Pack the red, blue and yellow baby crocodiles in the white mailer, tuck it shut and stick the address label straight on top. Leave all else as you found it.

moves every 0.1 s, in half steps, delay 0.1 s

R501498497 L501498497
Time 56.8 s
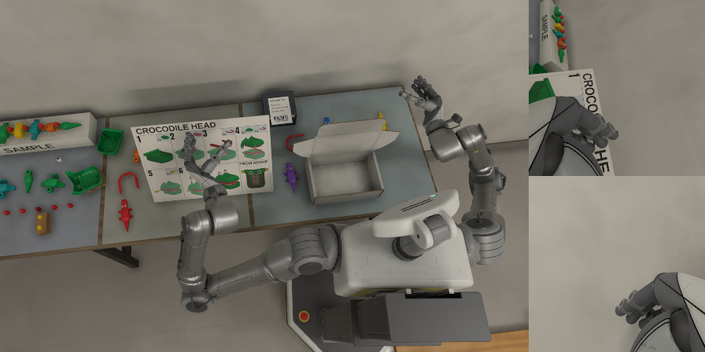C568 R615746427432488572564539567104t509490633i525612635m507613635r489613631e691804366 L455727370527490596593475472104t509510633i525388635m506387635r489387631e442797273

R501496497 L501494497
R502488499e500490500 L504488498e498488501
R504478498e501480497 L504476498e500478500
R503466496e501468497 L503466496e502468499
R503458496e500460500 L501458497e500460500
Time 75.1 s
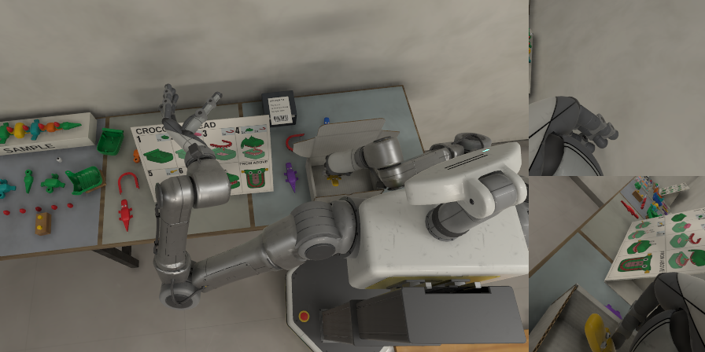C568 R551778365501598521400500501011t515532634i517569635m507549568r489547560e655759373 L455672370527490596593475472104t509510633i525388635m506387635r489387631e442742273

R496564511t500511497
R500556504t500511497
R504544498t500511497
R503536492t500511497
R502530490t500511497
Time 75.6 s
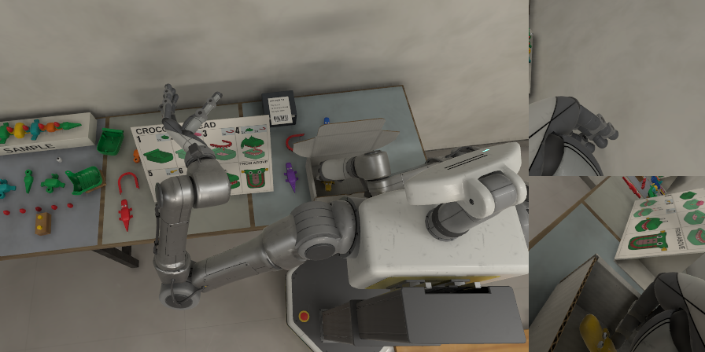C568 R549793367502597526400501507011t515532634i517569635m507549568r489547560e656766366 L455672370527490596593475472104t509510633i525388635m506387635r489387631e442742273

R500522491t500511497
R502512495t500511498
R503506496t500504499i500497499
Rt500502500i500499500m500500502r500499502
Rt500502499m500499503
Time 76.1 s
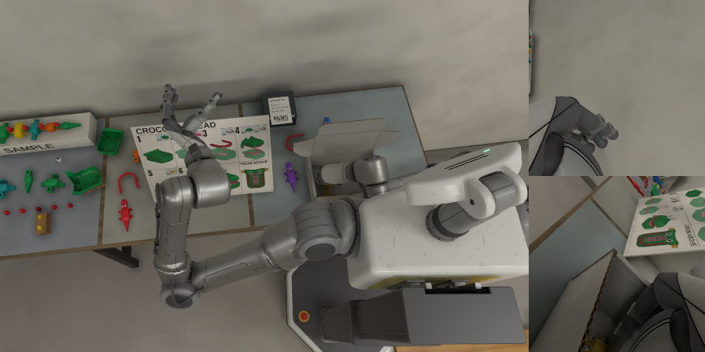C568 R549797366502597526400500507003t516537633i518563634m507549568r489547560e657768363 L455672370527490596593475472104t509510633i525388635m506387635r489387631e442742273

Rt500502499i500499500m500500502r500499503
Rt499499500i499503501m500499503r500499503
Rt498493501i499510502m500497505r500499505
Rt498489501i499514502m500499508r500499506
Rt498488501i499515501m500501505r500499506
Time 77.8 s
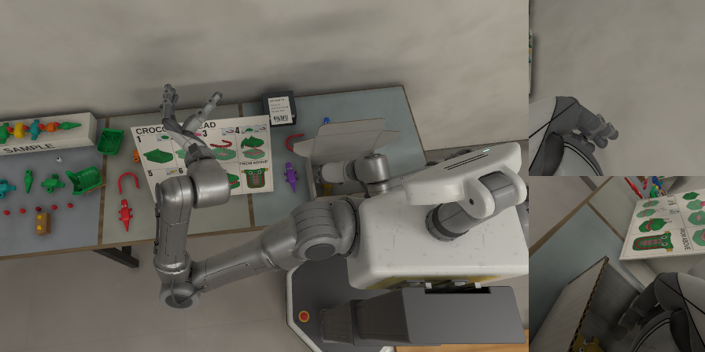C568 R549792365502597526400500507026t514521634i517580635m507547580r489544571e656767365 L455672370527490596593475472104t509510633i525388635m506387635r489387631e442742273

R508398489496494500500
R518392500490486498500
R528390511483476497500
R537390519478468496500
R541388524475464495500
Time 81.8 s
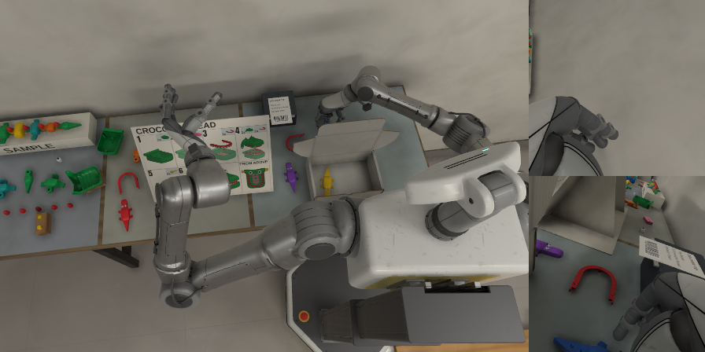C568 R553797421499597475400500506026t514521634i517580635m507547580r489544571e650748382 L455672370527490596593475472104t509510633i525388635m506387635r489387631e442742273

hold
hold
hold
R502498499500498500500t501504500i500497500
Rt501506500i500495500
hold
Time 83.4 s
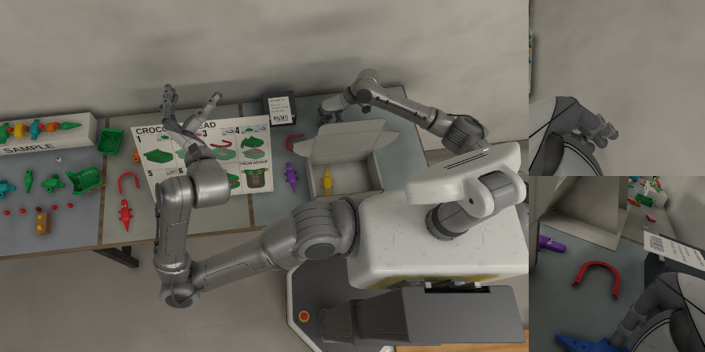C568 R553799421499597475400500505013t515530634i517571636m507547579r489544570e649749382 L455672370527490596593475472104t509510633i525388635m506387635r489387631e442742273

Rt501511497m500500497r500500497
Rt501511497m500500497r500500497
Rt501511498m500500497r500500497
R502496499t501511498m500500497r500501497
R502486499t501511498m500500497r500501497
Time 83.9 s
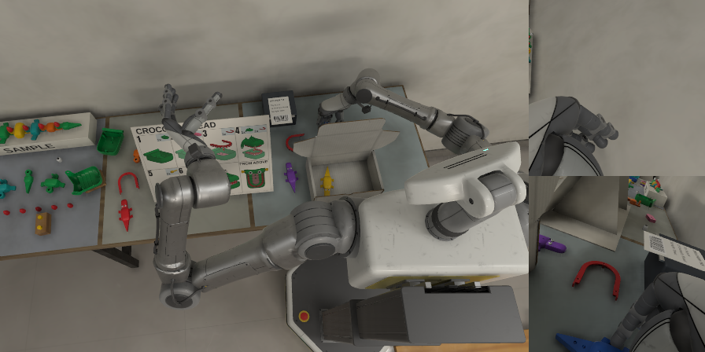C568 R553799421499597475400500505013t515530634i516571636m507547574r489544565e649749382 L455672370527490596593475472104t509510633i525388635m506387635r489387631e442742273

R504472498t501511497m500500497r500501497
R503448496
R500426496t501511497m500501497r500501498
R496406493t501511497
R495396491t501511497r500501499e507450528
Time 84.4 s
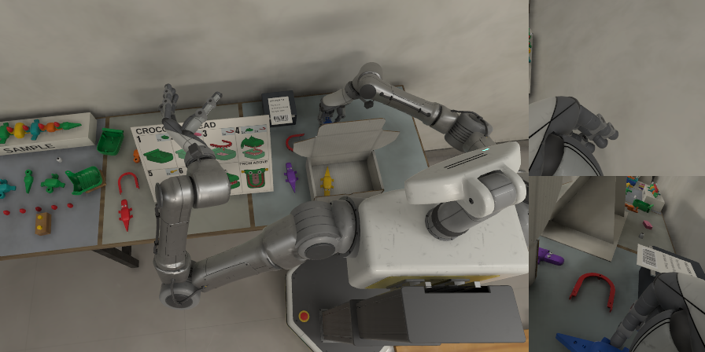C568 R553790421499597476400500506013t515530634i516571636m507547569r489545561e651745384 L455672370527490596593475472104t509510633i525388635m506387635r489387631e442742273

R495390489500498500500t501511497e505448527
R495388489t501510497e499448525
R495388489t501510497e497448524
R495388489t501511497
R494388488t501511498
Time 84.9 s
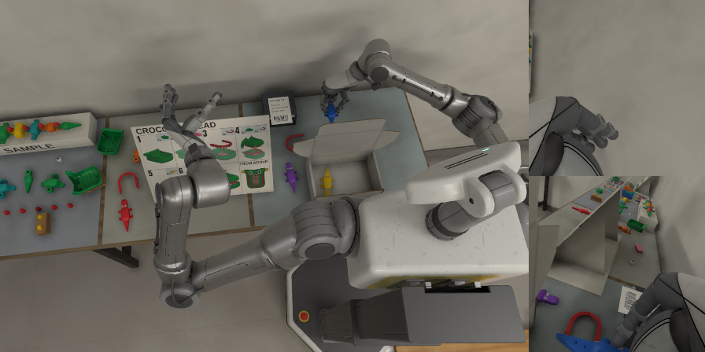C568 R552762419499597476400500505013t515530634i516571636m507548568r489546560e652733390 L455672370527490596593475472104t509510633i525388635m506387635r489387631e442742273

R494388488t501511498
R493390481501498502500t501511498
R490394471t501511497
R486400455t501511497
R480412438502498499500t501510497
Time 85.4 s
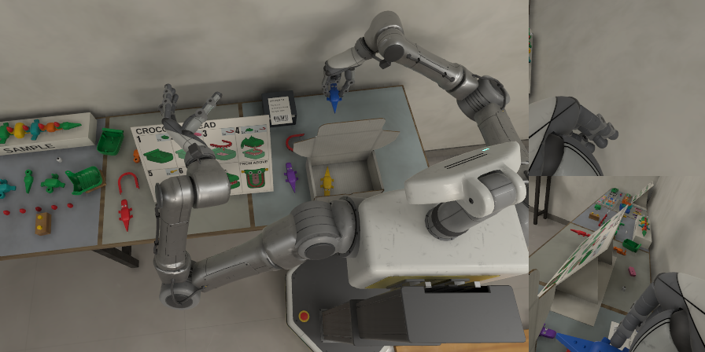C568 R549733414499597477400500504013t515530634i516571636m507548568r489546560e650718396 L455672370527490596593475472104t509510633i525388635m506387635r489387631e442742273

R474432421t501510497
R469452408501498497500t501510497
R468474397501498497500t501511498
R466492394502498499500t501511498
R468504393502496499500t501511498
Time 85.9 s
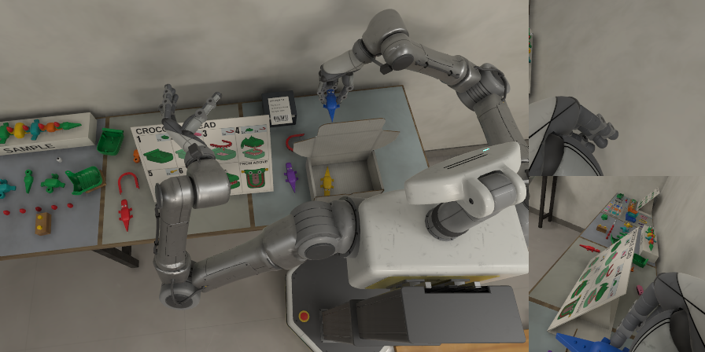C568 R542718394501598479400501503013t515530634i516571636m507548568r489546560e645709398 L455672370527490596593475472104t509510633i525388635m506387635r489387631e442742273

R469512395504496498500t501511497
R473522393504496498500t501510497
R479532396506498499500t501510497
R494552409511498499500t501511497
R511570425515496499500t501511497
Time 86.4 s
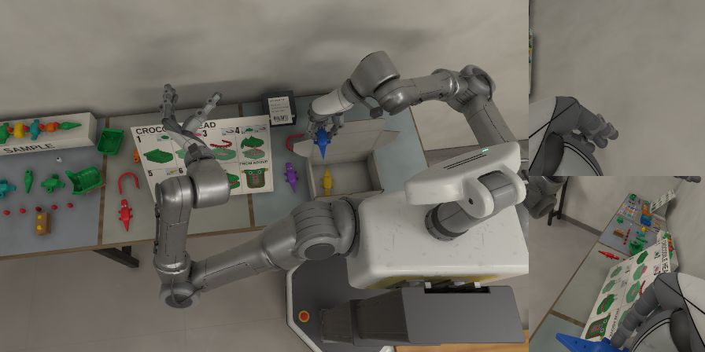C568 R535723367503598483400503500013t515530634i516571636m507548568r489546560e635711397 L455672370527490596593475472104t509510633i525388635m506387635r489387631e442742273

R528586454519496502500t501511497
R542592481519496502500t501511497
R553594502519498502500t501511498
R557594516519498502500t501511498
R556592523520498503500t501511497
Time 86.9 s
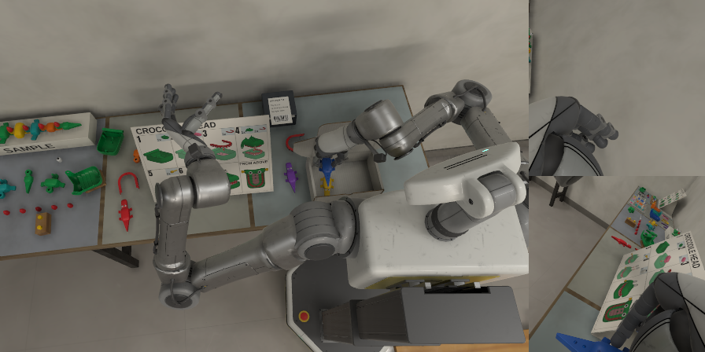C568 R542745358502600499400502498013t515530634i516571636m507548568r489546560e642724394 L455672370527490596593475472104t509510633i525388635m506387635r489387631e442742273

R555588524520498503500t501511497e576566464
R554582522519498502500t501510497e570560460
R548574520518498500500t501510497
R534554514513498500500t501511497
R522532509t501511497
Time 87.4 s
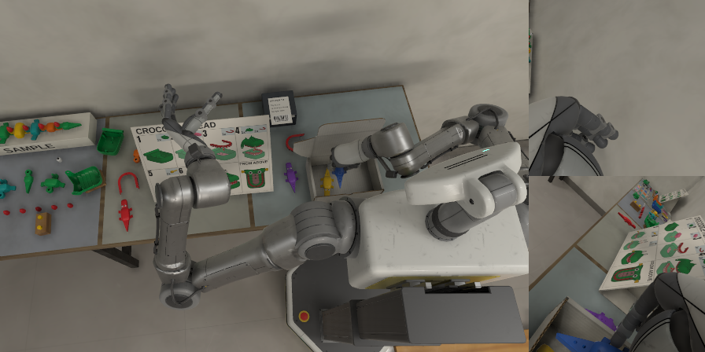C568 R555767365500599515400500497013t515530634i516571636m507548568r489546560e661740385 L455672370527490596593475472104t509510633i525388635m506387635r489387631e442742273

R511514504t501511498
R504504500502500499500t501511498
Rt501511498
Rt501511497
R504500498t501510497
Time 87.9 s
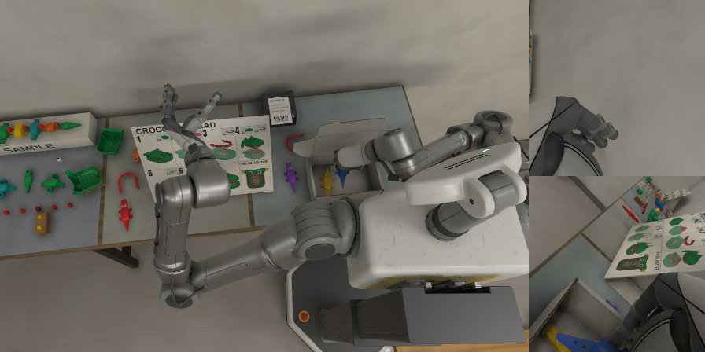C568 R558772366500598519400500496013t515531634i516571636m507548568r489546560e665743383 L455672370527490596593475472104t509510633i525388635m506387635r489387631e442742273

R506508499503504501500t501510497
R512520501504508500500t501510497
R518538500509512500500t501511497
R521554503511514499500t501511497
R518564500509512500500t501511498
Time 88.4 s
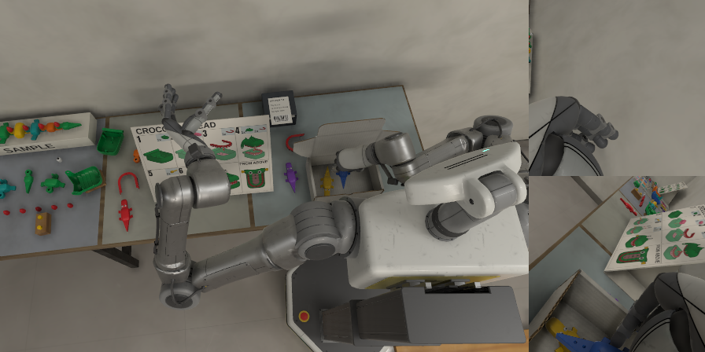C568 R560776367501598522400500501013t515530634i516571636m507548568r489546560e667747380 L455672370527490596593475472104t509510633i525388635m506387635r489387631e442742273

R513564498t501511498
R506558499t501511498
R504550503t501511497
R504540504t501510497
R503532505t501510497
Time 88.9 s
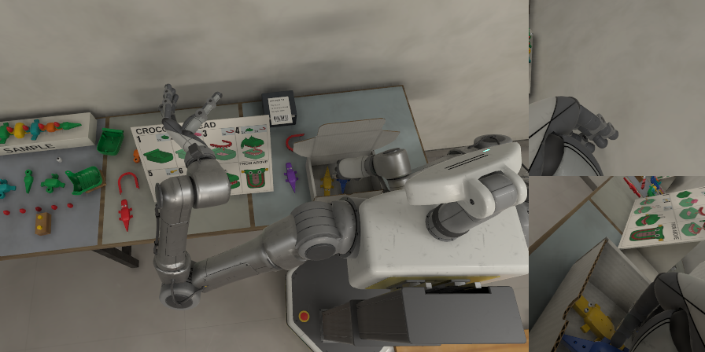C568 R562792368502597525400500506013t515531634i516571636m507548568r489546560e671757371 L455672370527490596593475472104t509510633i525388635m506387635r489387631e442742273

R503526505t501511497i502488497
R503520505t501511497
R504510503t501511497i502489497
Rt501511497
Rt501511497
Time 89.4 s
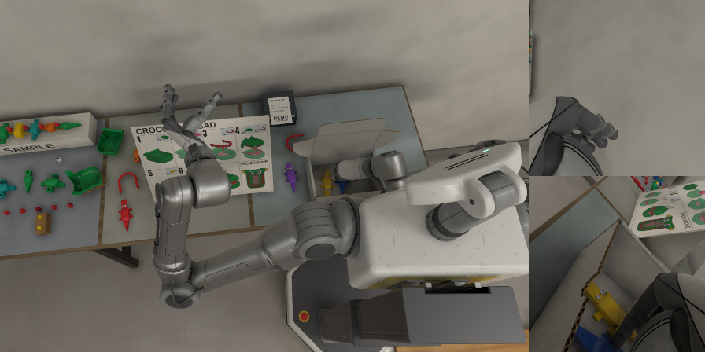C568 R563798369502597526400500506011t516532634i517569635m507548568r489546560e673759368 L455672370527490596593475472104t509510633i525388635m506387635r489387631e442742273

Rt501511497
Rt501508498i501492498
Rt500503499i500497499
Rt500499500i500501500
hold
Rt500499500i500501500
Rt500499500i500501500
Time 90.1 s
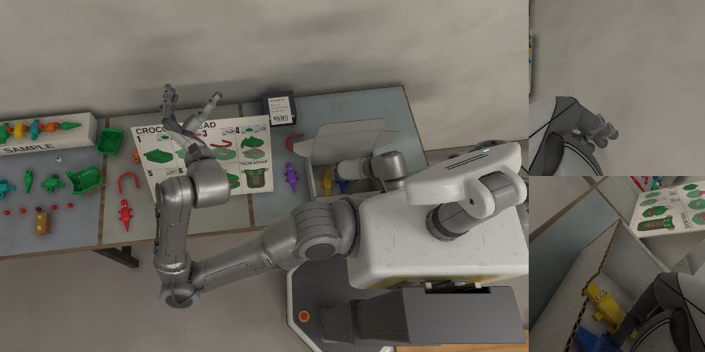C568 R563798369502597526400500506013t515530634i517571635m507548568r489546560e673759368 L455672370527490596593475472104t509510633i525388635m506387635r489387631e442742273

Rt499497500i500503500
Rt499495500i500505500m500499504r500499503
Rm500499507r500498506
Ri500503500m499498508r500497507
Rt500498500m499500507r500498507
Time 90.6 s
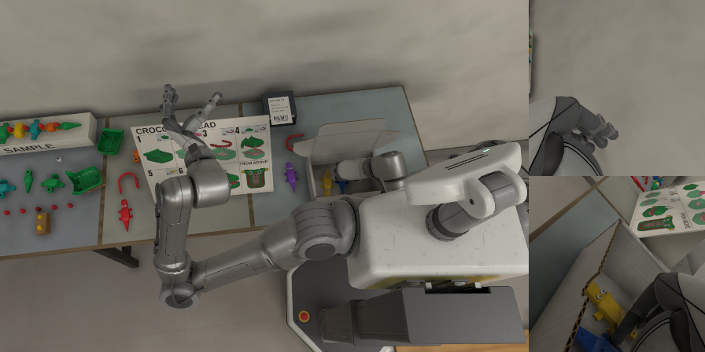C568 R563798369502597526400500506020t514526634i516576635m507547573r489544564e673759368 L455672370527490596593475472104t509510633i525388635m506387635r489387631e442742273

Rm499500505
Rr500500503
Rm500501502
hold
Rr500500501
R502488499
R501474497
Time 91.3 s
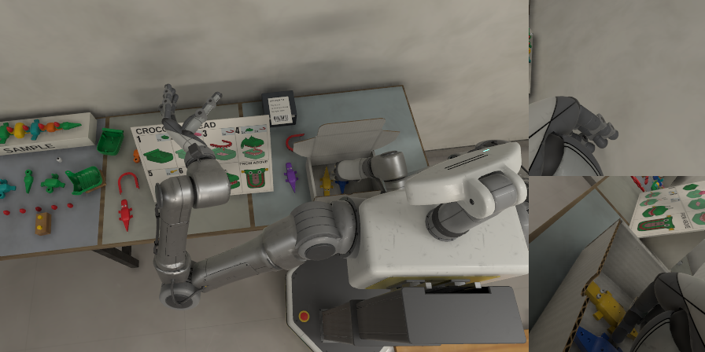C568 R563798369502597526400500506022t514524634i517577635m507547580r489543571e673759368 L455672370527490596593475472104t509510633i525388635m506387635r489387631e442742273

R498454496
R496436493
R491422487498498501500
R483416480494496501500e464456549
R478418478487490500500e460446554
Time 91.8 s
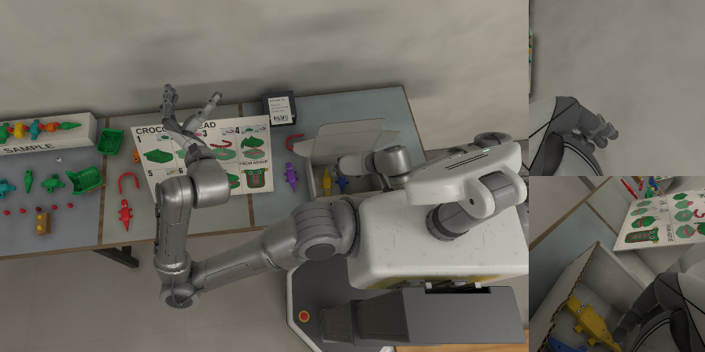C568 R562785368501597525400500506022t514524634i517577635m507547580r489543571e670754373 L455672370527490596593475472104t509510633i525388635m506387635r489387631e442742273

R474428480484486499500e464444549
R480446483487488500500
R487464488489492501500
hold
R501494497
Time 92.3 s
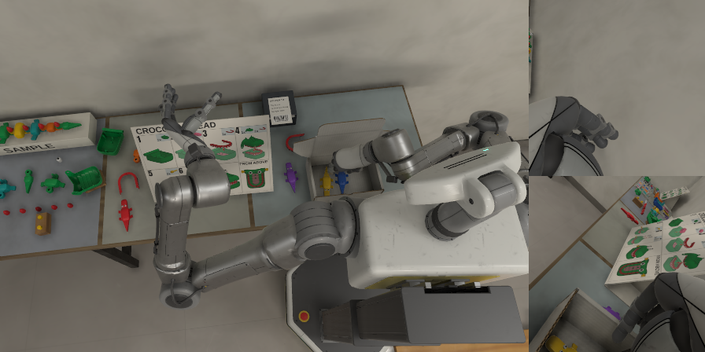C568 R556770363500599514400500497022t514524634i517577635m507547580r489543571e662743384 L455672370527490596593475472104t509510633i525388635m506387635r489387631e442742273

hold
hold
hold
B495501501
B485503503
B474506505
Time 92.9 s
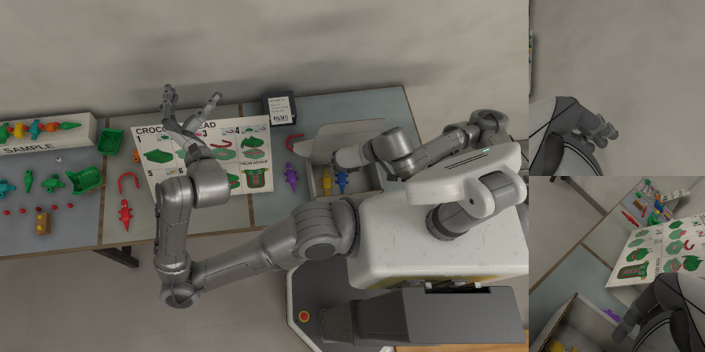C568 R556769363500599513400500497022t514524634i517577635m507547580r489543571e662742383 L455672370526490596593475472104t509510633i525388635m506387635r489387631e442742272

B464508507
B455510509
B446511511
B440512512
B436513513
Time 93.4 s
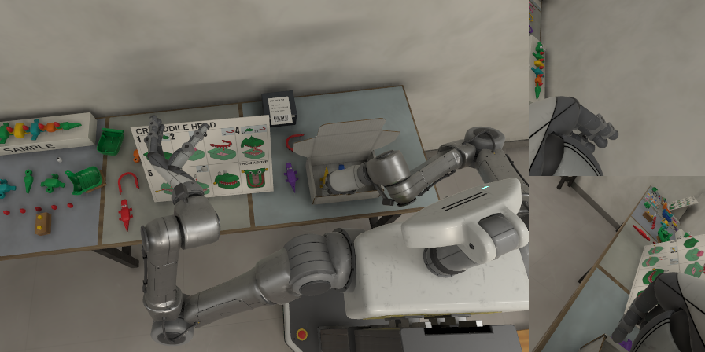C568 R549769342499599513400500494022t514524634i517577635m507547580r489543571e654742366 L448672346524490597593475474104t509510633i525388635m506387635r489387631e439742248

B432514514
B431515514
B432514514
B434514513
B438513513
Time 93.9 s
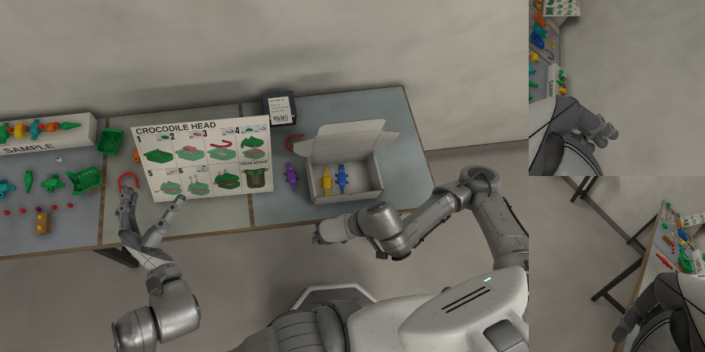C568 R539769305499599514401500489022t514524634i517577635m507547580r489543571e644742334 L439672304519490598595475479104t509510633i525388635m506387635r489387631e433742207

B444512511
B452510510
B460508508
B470506506
B481504504
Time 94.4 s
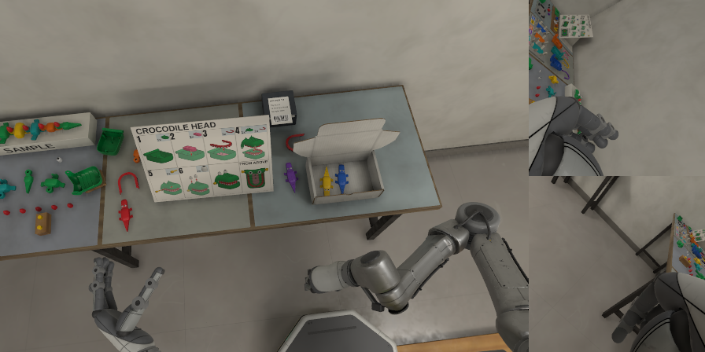C568 R533769275498599514401500485022t514524634i517577635m507547580r489543571e636742309 L432672270515490598595475483104t509510633i525388635m506387635r489387631e431742173

B491502502
hold
hold
hold
hold
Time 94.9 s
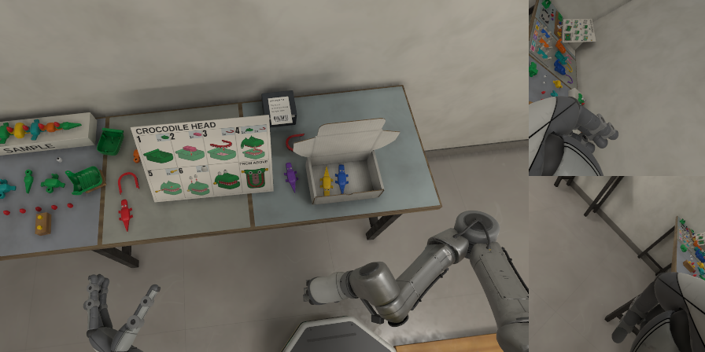C568 R532769270498599513401500484022t514524634i517577635m507547580r489543571e635742304 L431672265515490598595475483104t509510633i525388635m506387635r489387631e430742167

hold
R501498497
hold
hold
L504498498
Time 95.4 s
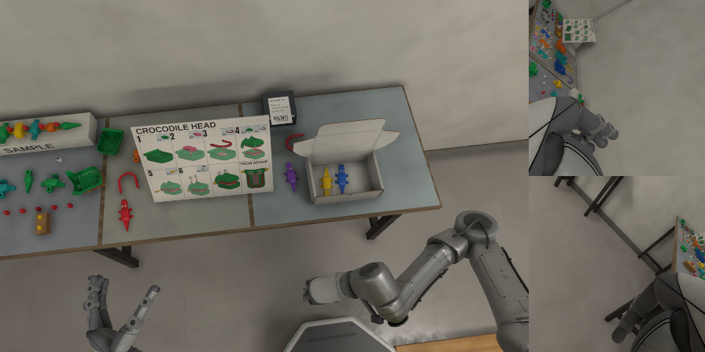C568 R532769270498599513401500484022t514524634i517577635m507547580r489543571e635742304 L431672265514490598595475483104t509510633i525388635m506387635r489387631e431742167

hold
hold
Li498500500m499513501r500507501
Li495500500m499546486r499535497
Li493500500m499558464r500565471
Li494500500m501546452r500557448
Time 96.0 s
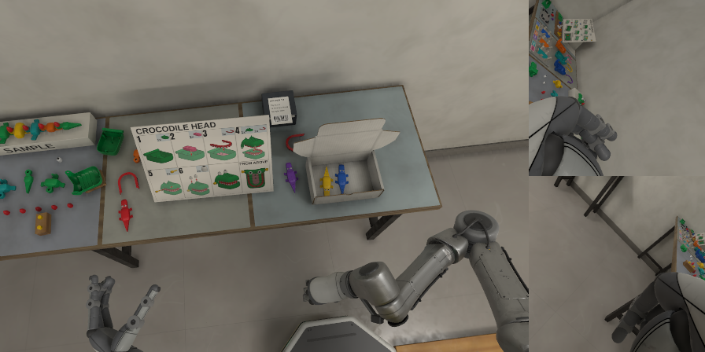C568 R532769270498599513401500484022t514524634i517577635m507547580r489543571e635742304 L431672265514490598595475483090t509510633i521388635m506421629r488411631e431742167

Lm501520464r503529447
Lm501505485r501506469
Lm501502493
Lm500500494r500500497
Lm500500495
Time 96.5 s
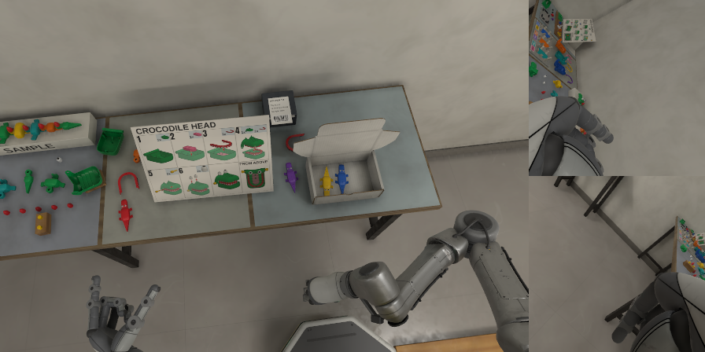C568 R532769270498599513401500484022t514524634i517577635m507547580r489543571e635742304 L431672265514490598595475483073t509510633i517388634m507453584r489457572e431742167

R502498499 Lt500496500i499506501
R501492506499504503500 L502500499503502496500t501493501i499510501
R500484513496508506500 L500502500505506493500t502491501i500512501
R501470529492516511500 L496508500510510484500t501490500i500510500
R502454544488524515500 L494512501513514478500t502490500i500510500
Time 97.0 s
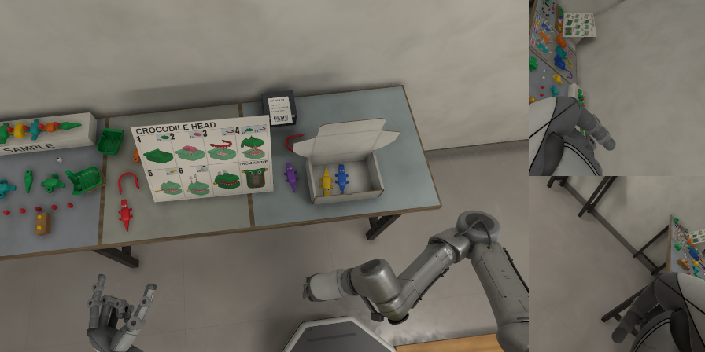C568 R532767272496599512401497488022t514524634i517577635m507547580r489543571e636742304 L431672265517487598594472480059t510502634i516400635m507453580r489456572e431744167

R508442561483532520500 L495518503518520469500t502490500i500510500
R517434577480540523500 L493522504523524461500t502490500i500511500
R526434588480544526500 L490526503523526457500t502490500i500511500
R535440592478544527500 L488526504524526454500t502490500i500505500
R547448593479544524500 L490524503523526452500t501492500i500505500
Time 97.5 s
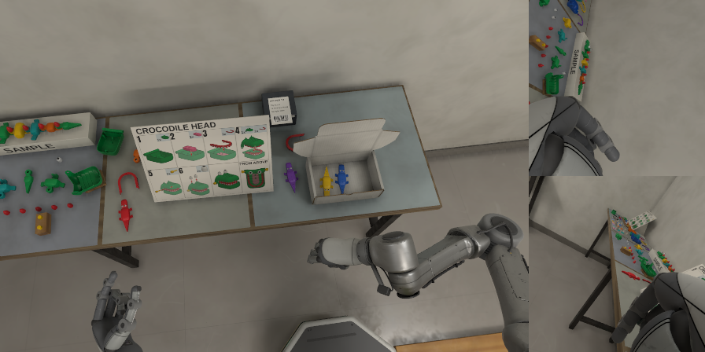C568 R534751291478598499405479523022t514524634i517577635m507547580r489543571e648742302 L429677266527462589575450456035t513486634i516416635m507453580r489456572e441759173

R558456592478544522500 L491524505521526453500t500494499i501508499m500500499r500500499
R566466590478544522500 L491524505520524452500t499504500i500501500m500501500
R574474588478544522500 L490524503519524450500t500502500i500499500m500500501
R581482585479542520500 L491524505519524450500i500499500m500500501
R585492580480540519500 L491524505518524451500t501487498i501513498m500500498r500500499
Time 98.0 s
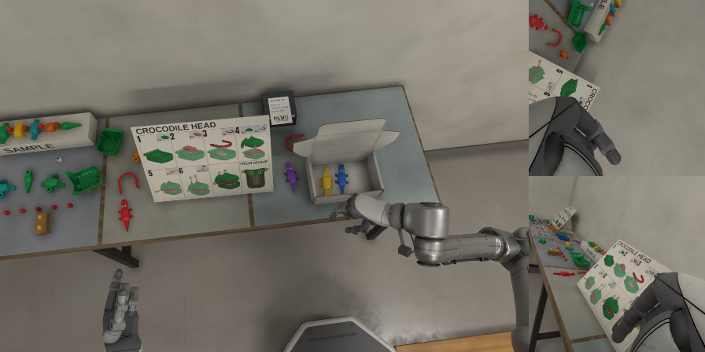C568 R549742315457590491427471562022t514524634i517577635m507547580r489543571e666744293 L425683267522435573536436432030t513483634i517419635m507453580r489456571e453773182

R592500575480540519500 L489524505518524451500t500499500i499500500m500500499r500500501e542534544
R595506568480540519500 L489524505517522449500t500497500i499500500r500500501e541530542
R599512562480540517500 L491522505517522449500t499503501i499493501m500500501e540526538
R600518557481538516500 L491522505515522450500m500500501e539522532
R604524550483536515500 L489522505515524450500e539520532
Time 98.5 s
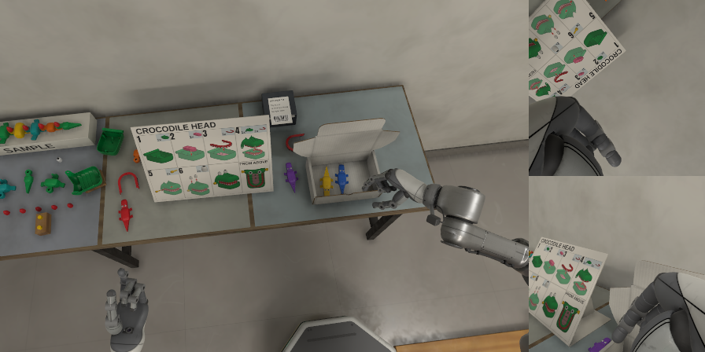C568 R572742334440580493458476588022t514524634i517577635m507547580r489543571e682748278 L421689268501419558491442419025t514478634i516421635m507453580r489456571e464782192

R605528543482536514500 L489524505514522448500e537518528
R607532538482536514500 L489524505514522448500
R606532532485534514500 L488524506514522448500
R607536526485534514500 L488522506514522448500
R605538521484532513500 L488524506514522448500
